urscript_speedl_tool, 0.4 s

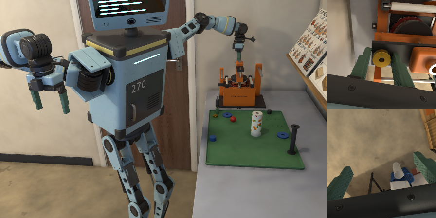R -402 393 896, 1 100 0, 91 -1 -41, 110. L 467 578 1919, 0 100 0, -33 0 -94, 37. Base. Camera 1627, -3 43 90, 100 7 0

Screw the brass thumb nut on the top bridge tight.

speedl(in_tool([0.000, 0.000, 0.000, 0.00, 0.00, 0.00]), a=5) # right
rq_move(0) # right
speedl(in_tool([0.001, 0.000, 0.000, 0.00, 0.00, -0.64]), a=5) # left
rq_move(216) # left
set_base([0.000, 0.000, 0.000])
